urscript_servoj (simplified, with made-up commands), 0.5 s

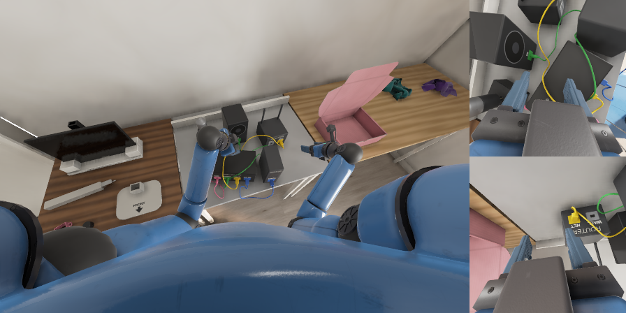R joints 39 1 121 28 -92 138, 482 -405 139, 63 9 -77, -18 98 -3, 60. L joints -29 11 127 6 -105 -46, 474 -32 211, 42 -36 -84, -90 -27 -34, 60. Torso joints 652. Base. Camera 96 -6 781, 49 -4 -87, -8 -100 0
right: servoj([0.6801, 0.0236, 2.1037, 0.4906, -1.6085, 2.4167])
right: rq_move(93)
left: servoj([-0.5099, 0.1896, 2.2196, 0.1102, -1.8347, -0.7957])
left: rq_move(91)
set_torso([0.652])
set_base([0.000, 0.000, 0.0000])

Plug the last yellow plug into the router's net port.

halt
